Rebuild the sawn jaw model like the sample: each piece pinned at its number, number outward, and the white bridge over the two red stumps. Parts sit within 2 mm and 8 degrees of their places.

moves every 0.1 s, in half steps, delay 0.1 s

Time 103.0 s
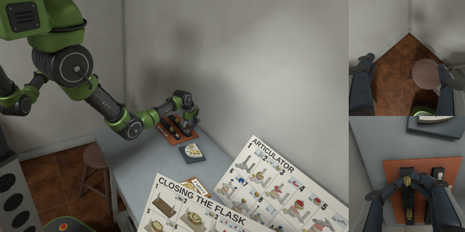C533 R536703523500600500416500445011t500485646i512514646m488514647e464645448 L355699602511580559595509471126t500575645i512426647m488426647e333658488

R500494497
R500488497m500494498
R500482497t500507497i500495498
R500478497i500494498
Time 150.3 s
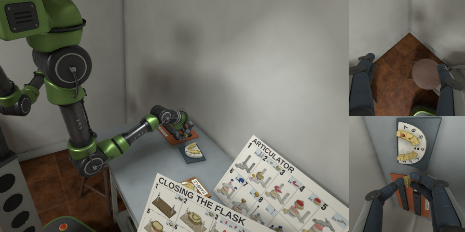C533 R532688492527594522417534457010t500487645i512514646m488513646e438660417 L355699602511580559595509471126t500575645i512426647m488426647e333657488

R535514441454520558500
R524520456465514546500
R514524470476508530500
R506522485
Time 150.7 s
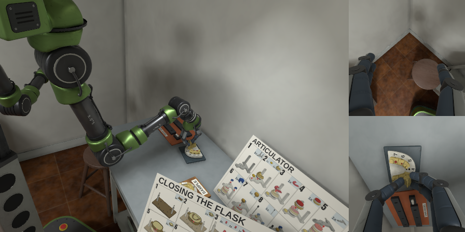C533 R536692484501600501408501461010t500487645i512514646m488513646e452657426 L355699603511580559595509471126t500575645i512426647m488426647e333657488

R501516491
hold
hold
hold
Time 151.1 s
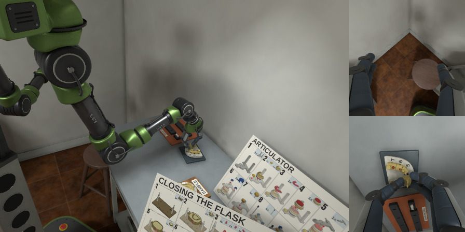C533 R536694483498600499408498462010t500487645i512514646m488513646e453656426 L355699602511580559595509471126t500575645i512426647m488426647e333657488

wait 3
R498506499502502501500
R498512499502502504500
R498516499
R501516498
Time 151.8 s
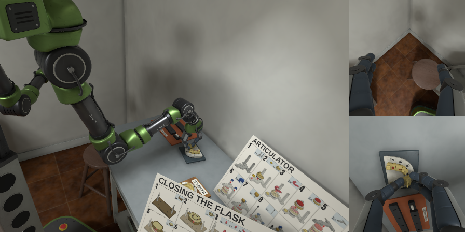C533 R536695483497600499407497462010t500487645i512514646m488513646e453656426 L355699602511580559595509471126t500575645i512426647m488426647e333657488

R501512498
R503508500
R503506500
hold
